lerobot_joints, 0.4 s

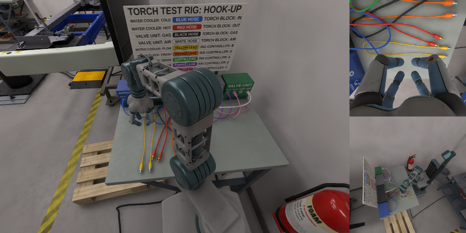R joints -29 -1 1 111 -6 66 -100, 479 259 155, 1 5 -100, -71 70 3, 33, tips 0 -26 157, 26 0 158, 0 26 158, -26 0 157. Torso joints 578. Base. Head -6 49. Camera 18 155 687, 66 -7 -75, -10 -100 0
{"j1.pos": -28.8, "j2.pos": -1.4, "j3.pos": 0.9, "j4.pos": 111.4, "j5.pos": -5.6, "j6.pos": 65.9, "j7.pos": -100.2, "grip.pos": 21, "thumb_x.pos": 0.0, "thumb_y.pos": -26.2, "thumb_z.pos": 157.4, "index_x.pos": 26.3, "index_y.pos": 0.0, "index_z.pos": 157.6, "middle_x.pos": 0.0, "middle_y.pos": 25.9, "middle_z.pos": 157.5, "ring_x.pos": -26.2, "ring_y.pos": 0.0, "ring_z.pos": 157.2, "t1.pos": 577.6, "forward.pos": 0.0, "left.pos": 0.0, "turn_left.pos": 0.0, "pan.pos": -5.7, "tilt.pos": 48.6}

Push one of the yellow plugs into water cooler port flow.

{"j1.pos": -24.8, "j2.pos": -0.9, "j3.pos": 7.1, "j4.pos": 109.7, "j5.pos": -37.0, "j6.pos": 73.1, "j7.pos": -106.6, "grip.pos": 21, "thumb_x.pos": 0.0, "thumb_y.pos": -26.4, "thumb_z.pos": 157.4, "index_x.pos": 26.2, "index_y.pos": 0.0, "index_z.pos": 157.6, "middle_x.pos": 0.0, "middle_y.pos": 25.6, "middle_z.pos": 157.3, "ring_x.pos": -25.7, "ring_y.pos": 0.0, "ring_z.pos": 157.6, "t1.pos": 577.6, "forward.pos": 0.2, "left.pos": 0.0, "turn_left.pos": 0.0, "pan.pos": -5.8, "tilt.pos": 48.6}
